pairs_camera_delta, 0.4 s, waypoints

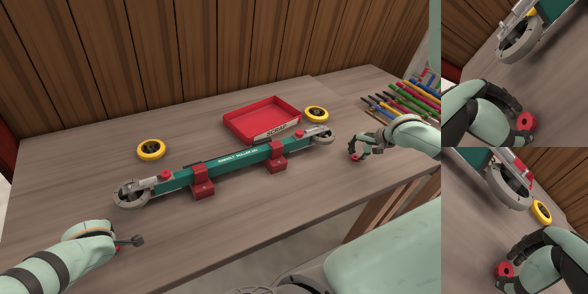R 463 27 879, -1 74 67, -32 -64 70, 26, tips 13 20 104, 18 58 105, 3 60 105. L -268 242 637, -1 74 67, 48 59 -65, 28, tips 12 -19 105, 19 -60 106, 3 -59 105. Base. Camera 636, 1 -74 -67

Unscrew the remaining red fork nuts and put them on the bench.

R: position x=-48 y=-66 z=-52 rotation rx=-0.3 ry=+8.3 rz=+7.6 grip=+3 thumb thumb_x=+0 thumb_y=-1 thumb_z=+0 index index_x=+0 index_y=+2 index_z=+0 middle middle_x=+0 middle_y=+1 middle_z=+0 | L: position x=+29 y=-89 z=-26 rotation rx=-0.1 ry=+8.0 rz=+7.5 grip=+2 thumb thumb_x=+0 thumb_y=+1 thumb_z=+0 index index_x=-1 index_y=+0 index_z=+0 middle middle_x=+0 middle_y=-1 middle_z=+0 | base forward=+0 left=+0 turn_left=+0.0
